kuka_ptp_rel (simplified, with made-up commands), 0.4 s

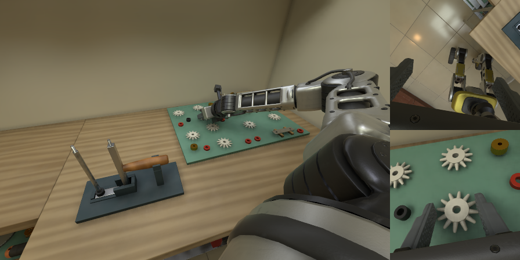R joints 103 86 -126 96 -144 30 68, 505 -547 891, 74 -27 -62, -34 -94 0, 54. L joints -21 147 56 75 140 -115 36, 366 233 1301, 0 0 -100, 0 -100 0, 110. Torso joints 383. Base. Head -46 37. Camera 101 -62 1271, 56 -57 -60, -72 -70 0

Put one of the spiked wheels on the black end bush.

R: PTP_REL {A1 -0.04, A2 -0.07, A3 0.01, A4 0.03, A5 -0.21, A6 0.07, A7 0.20}
R: GRIP(25.9)
